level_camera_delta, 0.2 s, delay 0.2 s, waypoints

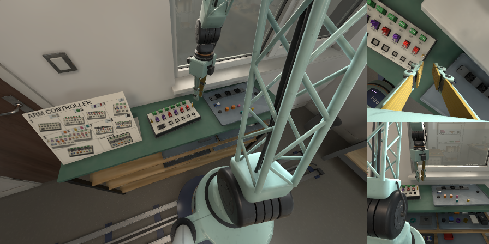R 94 530 583, -1 100 0, 62 1 79, 30. Base. Camera 1495, 0 82 58, 100 0 0

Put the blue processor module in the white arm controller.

R579498521501442499500 B500500500
